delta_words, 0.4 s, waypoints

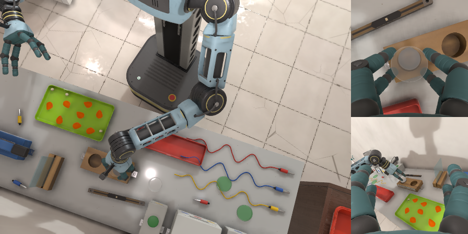R -453 838 338, 33 7 -94, -90 33 -29, 112, tips 19 -66 131, 19 66 131, -19 66 131, -19 -66 131. L -199 1056 19, -23 93 -30, -80 0 60, 38, tips 18 27 131, 19 -27 131, -19 -27 131, -19 26 131. Base. Camera 1136, 1 98 20, 100 -1 0

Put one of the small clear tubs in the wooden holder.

R right 0 tipaway 0 L left 1 down 11 tipaway 0 close 15t500495499i501508499m501507499r501494499
